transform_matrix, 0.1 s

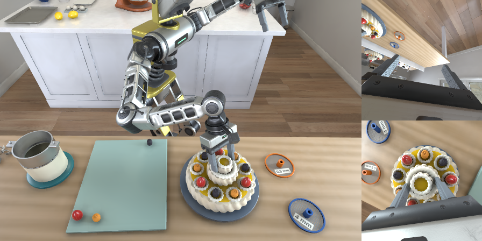R 520 -418 124, 35 -14 -93, -38 -92 0, 66. L 481 105 385, 56 -26 -79, 42 91 0, 110. Camera 599 -831 692, -36 62 -70, 86 51 1
right matrix: 0.857 -0.380 0.347 0.520 -0.354 -0.925 -0.139 -0.418 0.374 -0.003 -0.928 0.124; gripper: 0.066
left matrix: -0.713 0.420 0.562 0.481 0.331 0.908 -0.259 0.105 -0.619 0.002 -0.786 0.385; gripper: 0.110

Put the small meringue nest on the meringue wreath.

right matrix: 0.854 -0.388 0.346 0.519 -0.361 -0.921 -0.142 -0.419 0.374 -0.003 -0.928 0.138
left matrix: -0.713 0.418 0.562 0.481 0.330 0.908 -0.257 0.105 -0.618 0.002 -0.786 0.385
